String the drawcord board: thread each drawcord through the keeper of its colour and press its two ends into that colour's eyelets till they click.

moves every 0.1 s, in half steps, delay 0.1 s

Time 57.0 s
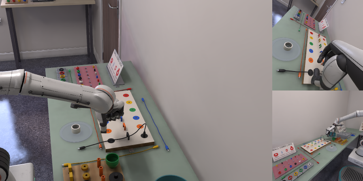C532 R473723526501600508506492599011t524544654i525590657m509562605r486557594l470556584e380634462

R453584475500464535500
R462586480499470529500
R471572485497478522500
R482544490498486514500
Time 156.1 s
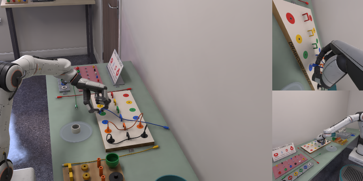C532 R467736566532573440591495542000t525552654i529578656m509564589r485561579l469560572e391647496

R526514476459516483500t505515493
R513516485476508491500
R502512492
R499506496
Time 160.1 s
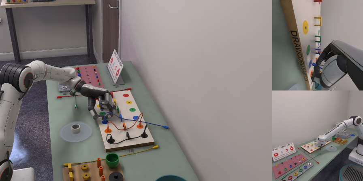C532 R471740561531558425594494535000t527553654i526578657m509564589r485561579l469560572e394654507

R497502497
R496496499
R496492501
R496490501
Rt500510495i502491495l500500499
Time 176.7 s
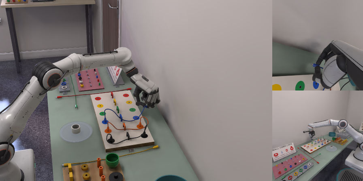C532 R520737584499596471599497485000t523553654i526578657m509564589r486561579l469559572e414662529

R468500488458460500500
R468502482456464495500
R467502477452466491500
R467506473452466487500t503513494i503486492
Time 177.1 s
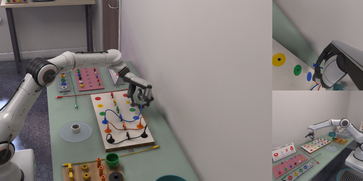C532 R515737581511584446599496513000t523553654i526578657m509564589r486561579l469559572e409659530

R467508473455466484500t503514494i503485492
R474510477464474487500
R485512487481488494500
R495512494t503515493
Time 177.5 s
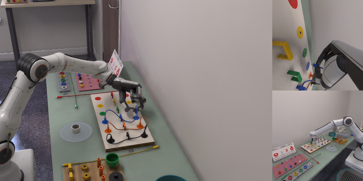C532 R509737575534560428592494538000t524552654i526578657m509564589r486561579l469559572e402655529

Rt503513494i503487493
R499498497500500500500t502509496i502492495
Rt502507497i501493496
hold
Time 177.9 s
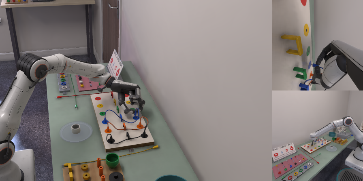C532 R509739574536558426592495540000t524552654i527578657m509564589r486561579l469559572e402655529

hold
hold
R499498496
hold
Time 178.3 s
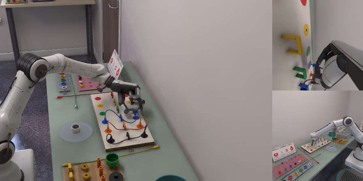C532 R509739574536558426592495540000t524552654i526578657m509564589r486561579l469559572e402655529

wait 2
R499500496
R500502494
R500502492
R502502492
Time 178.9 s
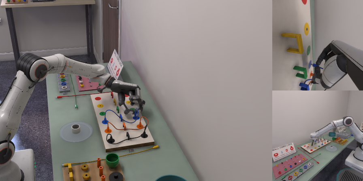C532 R509739573535558426592495540000t524552654i526578657m509564589r486561579l469559572e402655529

R502502492
R502502492
R504500495
R504500495
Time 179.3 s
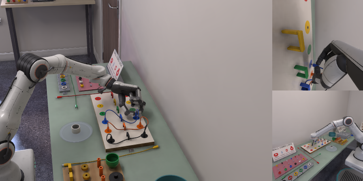C532 R510740572535558426592495540000t524552654i526578657m509564589r486561579l469559572e402655529

R504502495
R504502493
hold
R499500497t502509496i501492496
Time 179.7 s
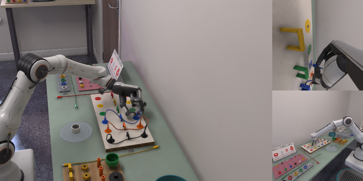C532 R511741571535558426592495540000t523552655i526577657m509564589r486561579l469559572e403655528

R496500501t502510495i501491495
R493502502t503512494i502490494
Rt503513494i502488494
R496500501t503515493i503487493
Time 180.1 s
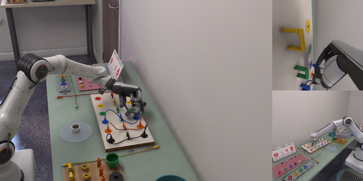C532 R510741572536558426592495540000t523552654i526578657m509564589r486561579l469559572e403655529

R496500501t503515492i503486492
hold
hold
R496502501t504522488i503479487m500500501
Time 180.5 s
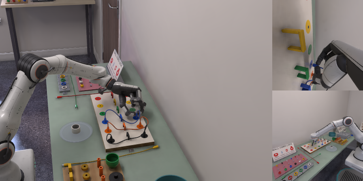C532 R510741572536558426592494540000t523553654i527578657m509564589r486561579l469559572e403655529

R495502503t505526485i505475483
R494504506t506527484i505474482
R491506508t506527484m500500499
R492508506
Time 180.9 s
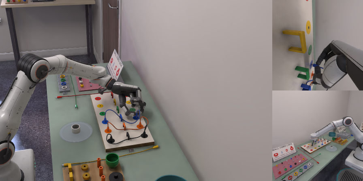C532 R510741573536557426592494540000t522553655i526578658m509564590r486561579l469559572e403656529

R492514504
R493516502
R492518500
R490522499
